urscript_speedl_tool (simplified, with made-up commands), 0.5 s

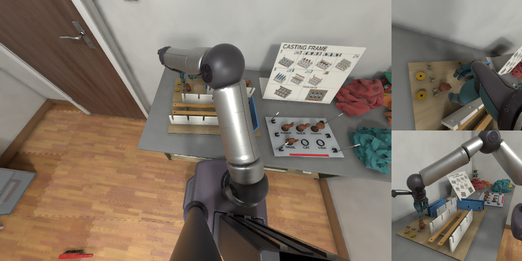R -46 567 617, 0 100 0, 71 0 71, 43, tips 15 18 125, 24 76 125, 6 76 126, -10 40 66, -21 39 59. Base. Camera 670, 0 90 44, 100 0 0

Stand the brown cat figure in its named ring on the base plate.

speedl(in_tool([-0.001, 0.000, 0.002, 0.01, -0.01, 0.01]), a=5)
rq_move(139)
set_thumb([0.000, 0.000, 0.000])
set_index([0.000, 0.000, 0.000])
set_middle([0.000, 0.000, 0.000])
set_ring([0.000, 0.000, 0.000])
set_little([0.000, 0.000, 0.000])
set_base([0.000, 0.000, 0.000])
